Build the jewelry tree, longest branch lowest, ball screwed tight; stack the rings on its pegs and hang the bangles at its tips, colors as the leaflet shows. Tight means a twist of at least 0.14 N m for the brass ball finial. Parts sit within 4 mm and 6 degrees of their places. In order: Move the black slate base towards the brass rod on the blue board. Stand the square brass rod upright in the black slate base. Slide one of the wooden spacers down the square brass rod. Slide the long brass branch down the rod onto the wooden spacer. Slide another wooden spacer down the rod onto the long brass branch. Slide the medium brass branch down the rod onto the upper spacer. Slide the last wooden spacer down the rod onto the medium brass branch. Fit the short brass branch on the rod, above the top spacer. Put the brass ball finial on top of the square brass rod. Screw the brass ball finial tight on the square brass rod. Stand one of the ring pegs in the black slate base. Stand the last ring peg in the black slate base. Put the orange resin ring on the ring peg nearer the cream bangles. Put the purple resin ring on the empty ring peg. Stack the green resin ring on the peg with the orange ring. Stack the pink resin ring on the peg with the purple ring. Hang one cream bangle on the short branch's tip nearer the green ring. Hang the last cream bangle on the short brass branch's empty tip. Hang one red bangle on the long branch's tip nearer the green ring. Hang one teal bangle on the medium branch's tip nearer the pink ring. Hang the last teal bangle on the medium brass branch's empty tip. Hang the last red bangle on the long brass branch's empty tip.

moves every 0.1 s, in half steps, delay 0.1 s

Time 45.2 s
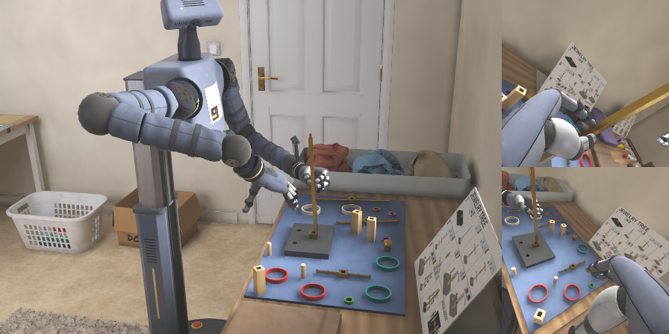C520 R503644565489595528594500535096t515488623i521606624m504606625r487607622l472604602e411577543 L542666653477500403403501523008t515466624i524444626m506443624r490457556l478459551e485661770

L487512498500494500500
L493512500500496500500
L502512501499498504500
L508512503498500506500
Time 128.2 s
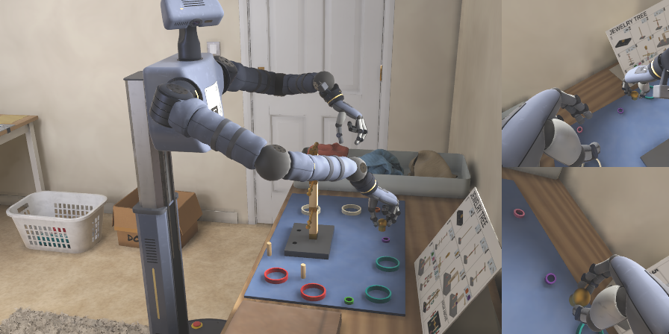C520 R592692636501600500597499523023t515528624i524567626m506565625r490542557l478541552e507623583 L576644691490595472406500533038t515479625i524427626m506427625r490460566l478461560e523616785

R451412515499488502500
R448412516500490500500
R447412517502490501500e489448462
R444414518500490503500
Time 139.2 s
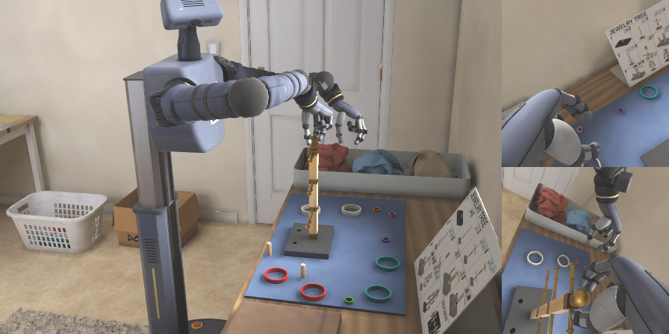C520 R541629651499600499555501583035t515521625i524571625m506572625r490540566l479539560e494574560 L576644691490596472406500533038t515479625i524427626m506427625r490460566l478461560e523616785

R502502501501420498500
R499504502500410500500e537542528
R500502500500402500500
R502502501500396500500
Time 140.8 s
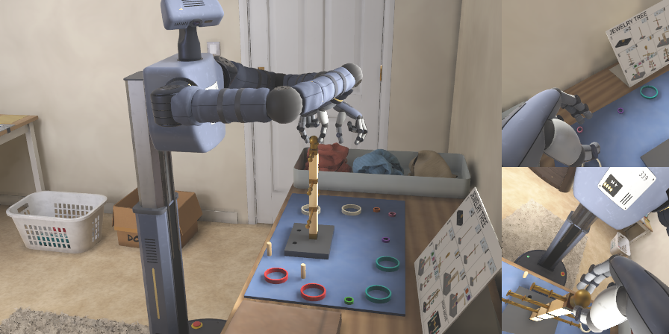C520 R542629651500600499411501546023t514527624i524565626m506567625r490541565l479540559e516586587 L576644691490595472406500533038t515479625i524427626m506427625r490460566l478461560e523616785

R498502499501608498500t502510498i499494499r500500497
R498502499501608498500i499493498m500494498r500500497l501500498e442478418
R500502500501608498500t503511497l501501498
R500502500501602498500t503512497r500500497l501501498e442460441
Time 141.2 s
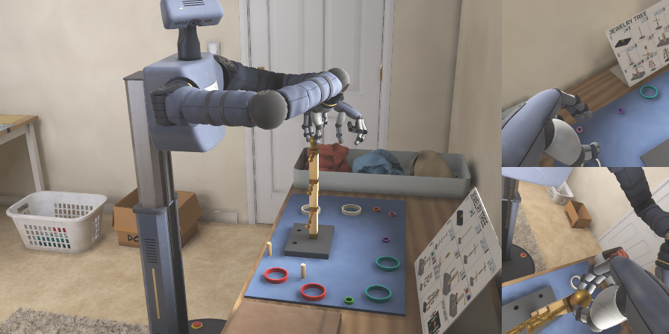C520 R542629651500600499472501596023t514528624i524564626m506566625r490540561l479540556e505584569 L576644691490596472406500533038t515479625i524427626m506427625r490460566l478461560e523616785

R500502500501596498500l500500498
R500502500501588498500t503512497r500501497l500500498e458436476
R500502500501578498500
R500502500501572498500r500501498l500501498
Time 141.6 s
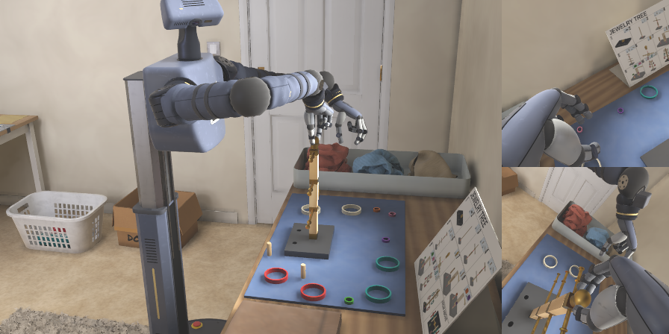C520 R542629651500600499541501591022t514528624i524564625m506566625r490541558l479540553e495574560 L576644691490596472406500533038t515479625i524427626m506427625r490460566l478461560e523616785

R499502502500572500500e490438517
R499502502502572501500e496432532
R502502501500572500500t503512497r499501499l500501499
R500502500500580500500
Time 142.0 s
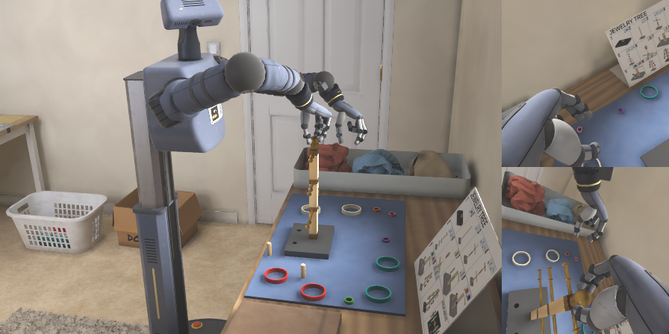C520 R541629651500600500582500558022t514528624i524564625m506566625r490541557l479541552e492561564 L576644691490596472406500533038t515479625i524427626m506427625r490460566l478461560e523616785

R500502500500590500500e528462559
R502502501500596500500
R502502501500604500500e542460594
R499502502500608500500
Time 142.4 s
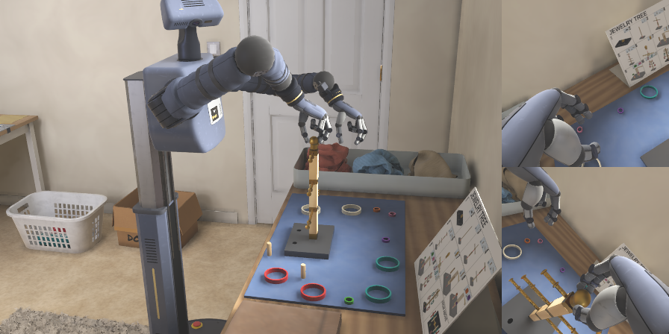C520 R542629651500600500600500493022t515528624i524564625m506566625r490542556l478542551e498553576 L576644691490596472406500533038t515479625i524427626m506427625r490460566l478461560e523616785

R499502502498608499500e537478603
R499502502499608502500
R500502500499610502500e527502583
R497502500499584502500t502506499i499497499m500498499
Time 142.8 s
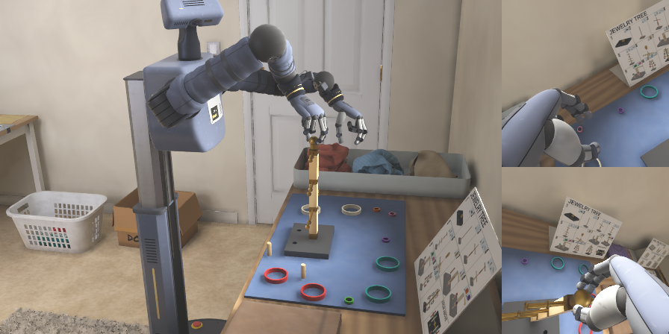C520 R542629651501600500563500422022t515528624i524564625m506566625r490542556l478542551e507549597 L576644691490596472406500533038t515479625i524427626m506427625r490460566l478461560e523616785

R497502500499538502500t500501500i500501500m500500501
Rt500498500i500501500m500502500
Rt500497500i500503500m500503500
Rt500496500i500504500m500504500
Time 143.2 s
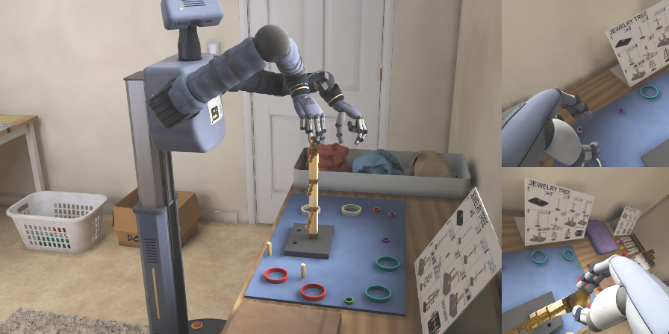C520 R542629651500600499539499408025t515526625i524565626m506567625r490542556l478542551e509550605 L576644691490595472406500533038t515479625i524427626m506427625r490460566l478461560e523616785

Rt500496500i500506500m500504500r500499502l500499501
Rm500502500r501497503l500500503
Rm500501500r500499506l500499504
Ri499501500r500499504l501497504
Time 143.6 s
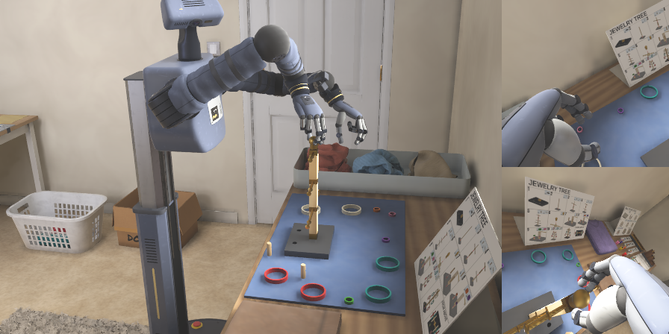C520 R542629651500600499539499408034t514522625i524571626m506571625r490541558l478541552e509550605 L576644691490596472406500533038t515479625i524427626m506427625r490460566l478461560e523616785

R498502499500492500500r500500503l501498505
R500504500500480500500r500500502
R500504500502454501500r500500502
R500502500502420501500r500500502l500500502e476486442
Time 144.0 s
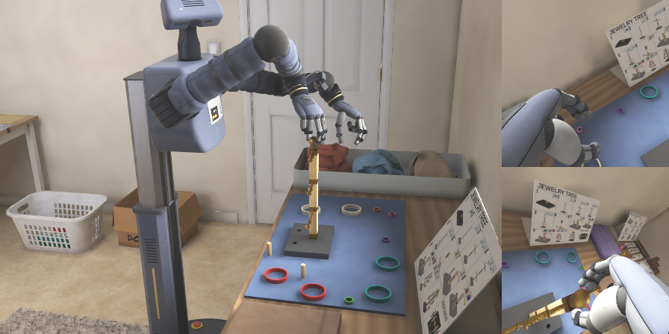C520 R542629651500600500550500413035t514522625i524572626m506571625r490540563l479539558e509550604 L576644691490595472406500533038t515479625i524427626m506427625r490460566l478461560e523616785

R500502497500400500500r500500502
R497502498501396498500r500500502
R497504498503394500500e456514399
R498502499500394500500
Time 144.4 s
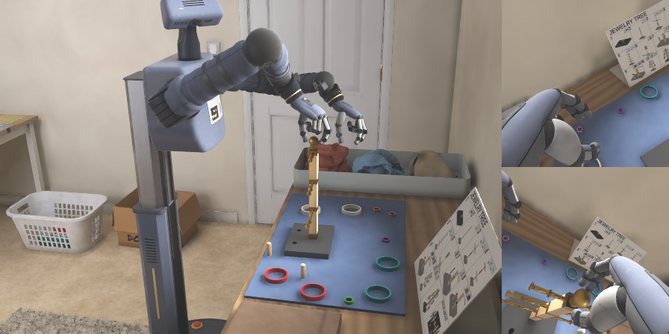C520 R541629651500600500595500470035t514522625i523572626m506571625r490540565l478539560e504550588 L576644691490595472406500533038t515479625i524427626m506427625r490460566l478461560e523616785

R500502500500398500500
R502502501502406501500e456522429
R501502498503414500500e460510450
R501500498503424500500
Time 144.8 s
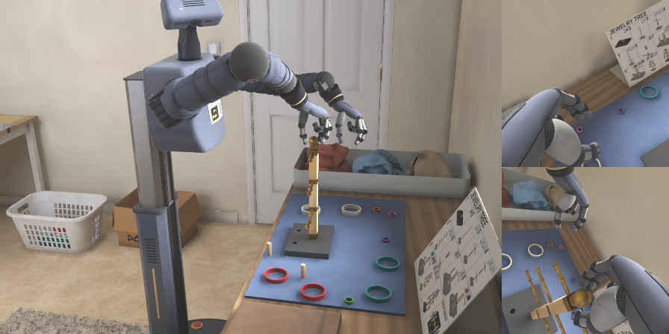C520 R541629651499600499590501543035t514522625i523572626m506571625r490540566l478539560e495556570 L576644691490596472406500533038t515479625i524427626m506427625r490460566l478461560e523616785

R500502500503432500500
R502502501503434500500e499550472
R503504500500430500500e513584472
R503504500500426500500e524608481
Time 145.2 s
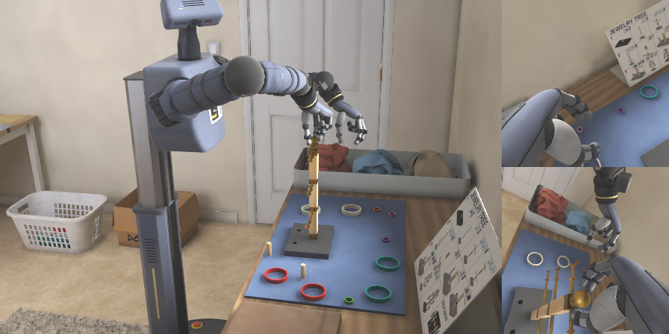C520 R541629651500600500556500583035t514522625i523572626m506571625r490540566l478539560e492563562 L576644691490596472406500533038t515479625i524427626m506427625r490460566l478461560e523616785

R501504498500422500500e533610500
R500504497500412500500
R500502500500402500500
R500502503500398500500
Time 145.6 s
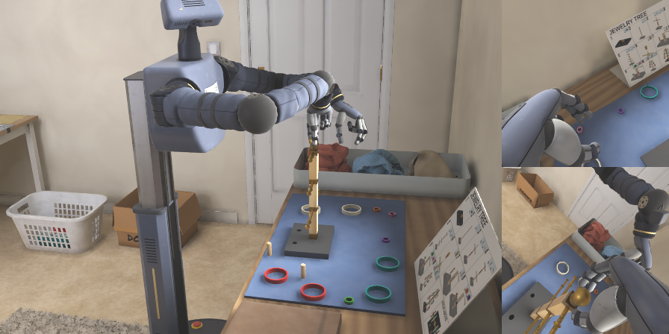C520 R542629651500600500496500600035t514522625i523572626m506572625r490540566l478539560e499585562 L576644691490596472406500533038t515479625i524427626m506427625r490460566l478461560e523616785

R500502503500394500500e559514575
R500502503500392500500
R499502502498394499500t501504500i500496500m500497500e550484586
R500504500497394498500t501506500i500495500m500495500
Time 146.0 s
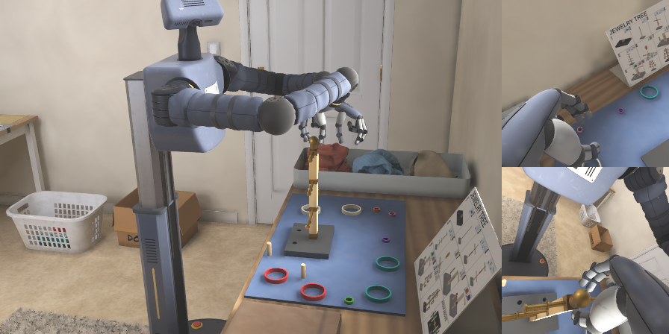C520 R542629651500600501425499566035t514522625i523572626m506571625r490540566l478539560e510591577 L576644691490596472406500533038t515479625i524427626m506427625r490460566l478461560e523616785

R500502500497398498500i500494500e538468586
R499502502497430500500t500505500i500494500m500495500
R500502500496472499500t500499500i500494500m501500500
R501504498497502498500t500503499i500498499m500499499
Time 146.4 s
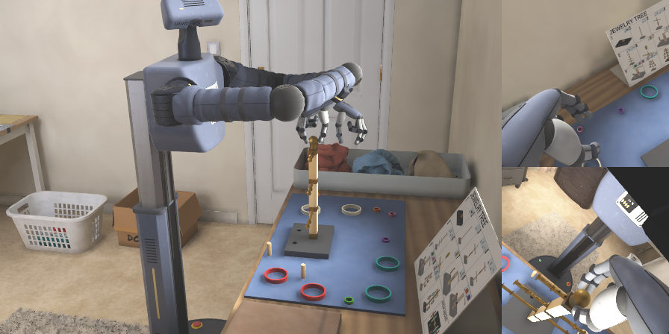C520 R541629652499600501401499512025t516526625i524566626m506566625r490540566l478539560e517587592 L576644691490595472406500533038t515479625i524427626m506427625r490460566l478461560e523616785

R501502496498524499500t500509498i500498499m500498499r500501498l501500498
R500502497498558499500t500513497i499497499m499496499r500500497l501500497e483496457
R500502500498588499500t501509498i499497499m500497499
R500502500500604500500t502509498i499495499m500495499r500500497l501500497e457496415
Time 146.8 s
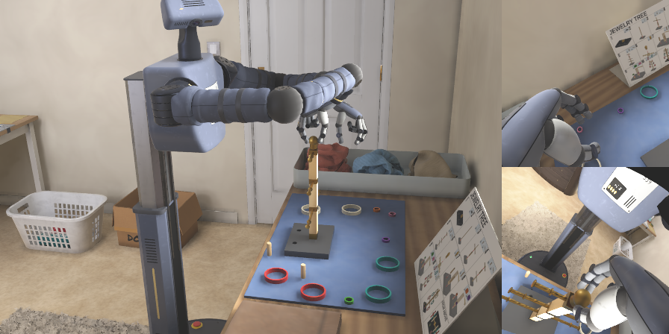C520 R542629651500600499409501541024t514528624i524566626m506567625r490540564l479539558e516587588 L576644691490595472406500533038t515479625i524427626m506427625r490460566l478461560e523616785

R498502499501608498500t502510498r500500497
R500502497501608498500t502511497i499494498m500494498l500500498e443480417
R500502500501608498500r500500497l500500498
R500502500500604500500l500500498e442460438
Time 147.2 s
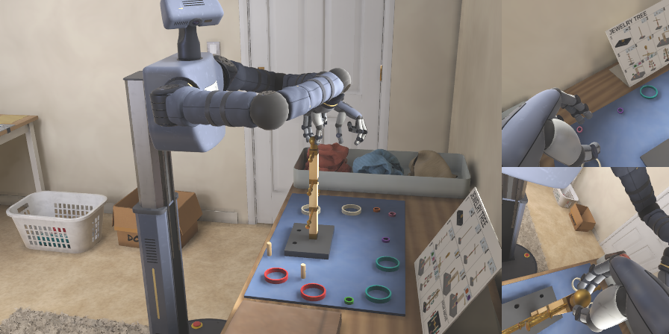C520 R542629651500600499467501594023t515528624i524565625m506566625r490540561l479539555e506585570 L576644691490596472406500533038t515479625i524427626m506427625r490460566l478461560e523616785

R500502500503598500500t502512497r500501497l500501498
R500502500501590498500e456438472
R500500500501580498500
R500500500501572498500r499501499l500501498
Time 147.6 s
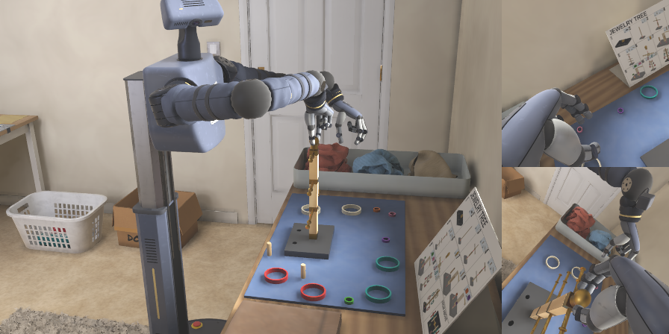C520 R542629651500600499537501593023t515528624i524565625m506566625r490541558l479540553e495575561 L576644691490596472406500533038t515479625i524427626m506427625r490460566l478461560e523616785

R499502502500570500500
R499502502500570500500e494430528
R500502500500570500500r500502499l500501499
R500502500500576500500
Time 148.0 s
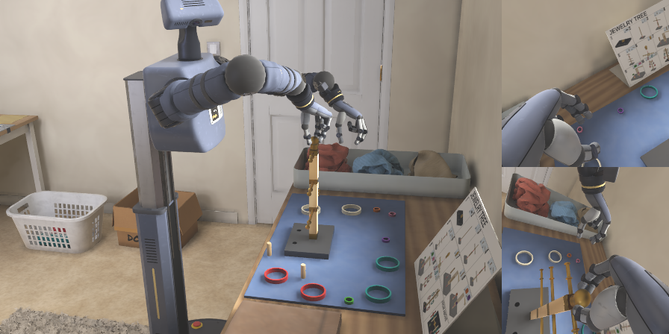C520 R542629651500600499579501562023t515528624i524565625m506566625r490541557l478541551e492562563 L576644691490596472406500533038t515479625i524427626m506427625r490460566l478461560e523616785

R500502500500586500500e525460554
R502502501500594500500
R502502501500602500500e541460589
R500502503500608500500
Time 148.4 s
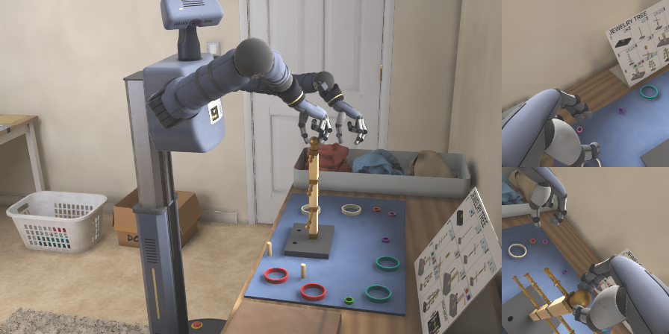C520 R542629651499600500600501500023t515528624i524565625m506566625r490543556l478542551e498554574 L576644691490596472406500533038t515479625i524427626m506427625r490460566l478461560e523616785

R499502502498608499500e537474603
R499502502497608500500
R498500499499610502500
R497502500502596501500t502508499i500497500m500496499e522502567
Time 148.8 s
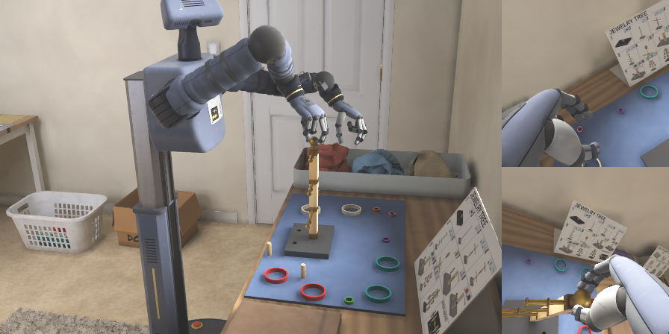C520 R542629651501600500568500427023t515528624i524565625m506566625r490543556l478542551e506550596 L576644691490596472406500533038t515479625i524427626m506427625r490460566l478461560e523616785

R497502500499552502500t500502500i500499500m500499500
R498500499499514502500t500499500i500501500m500501500
R498502499t500498500i500502500m500502500
Rt500497500i500504500m500504500
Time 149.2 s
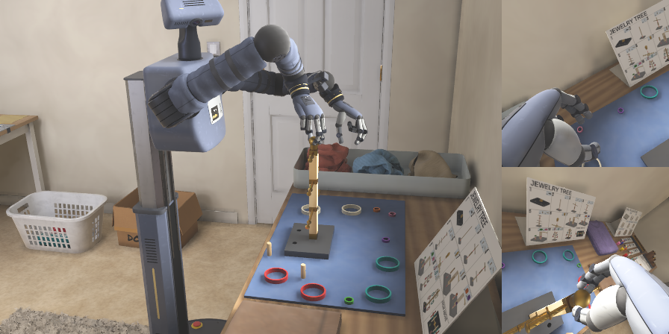C520 R542629651500600500541500409026t515526625i524566625m507567625r490543556l478542551e510550605 L576644691490595472406500533038t515479625i524427626m506427625r490460566l478461560e523616785

Rt500496500i500504500m500504500
hold
Rr500499501l500499501
R499502502500486500500i500501500r500500503l501497503
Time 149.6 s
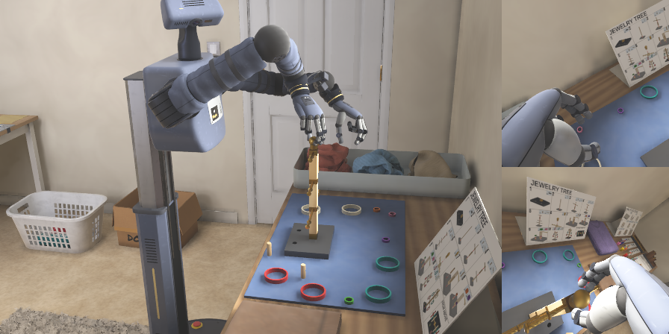C520 R542629651500600500541500409034t515522625i524570625m507571625r490543556l478542551e510550605 L576644691490595472406500533038t515479625i524427626m506427625r490460566l478461560e523616785

R498502499500448500500i500501500r500499504l500499504
R500502497500416500500r500498507l501498504
R500502497500404500500i500501500l501499505e470494424
R498502499502402501500r500499504
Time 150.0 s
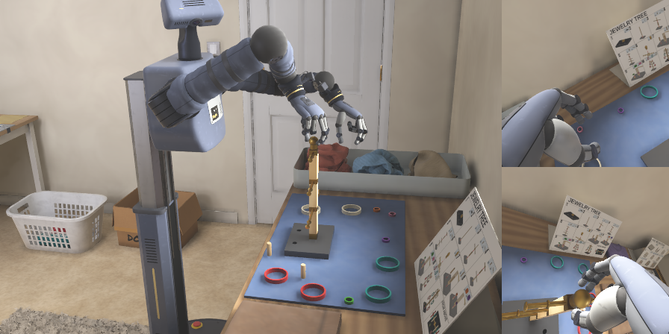C520 R542629651500600499576500436035t515522625i524571625m507571625r490541562l478539555e507550598 L576644691490595472406500533038t515479625i524427626m506427625r490460566l478461560e523616785

R498502499502400501500r500500502l500501503e460512404
R500502500501400498500r500500502l500500502
R500502500501400498500e453528407
R498502499502404501500
